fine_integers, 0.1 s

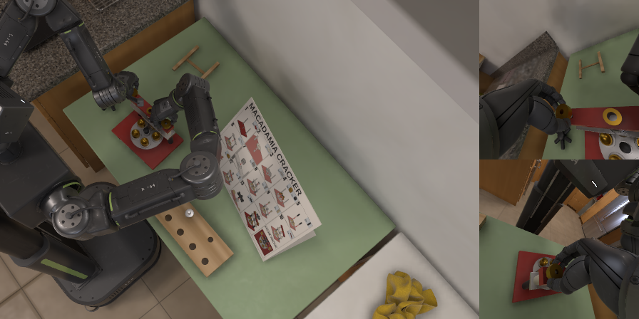R 429 -63 169, 0 1 -100, -86 51 1, 22, tips 12 19 105, 20 54 105, 5 53 105, -9 36 47, -18 35 43. L 418 80 182, 1 -1 -100, -77 -64 0, 22, tips 12 -21 104, 20 -55 105, 5 -55 105, -8 -35 47, -18 -35 42. Base. Camera 155 -612 1550, 25 21 -94, 74 -67 4
42914,-6273,16884,-15601,27267,97,2187,1238,1925,10463,2011,5396,10548,532,5348,10514,-869,3606,4704,-1846,3547,4262,41774,7964,18198,28418,-13307,123,2184,1234,-2067,10434,2013,-5545,10519,504,-5478,10497,-800,-3533,4709,-1833,-3546,4245,0,0,0

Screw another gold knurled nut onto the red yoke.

42880,-6382,16868,-15619,27260,80,713,1474,3612,10064,1875,4516,10276,517,4719,10248,-879,3616,4654,-1797,3500,4263,41790,7955,17640,28417,-13307,132,679,1367,-3456,10107,1895,-4760,10309,488,-4931,10295,-810,-3502,4750,-1794,-3503,4272,7,0,4
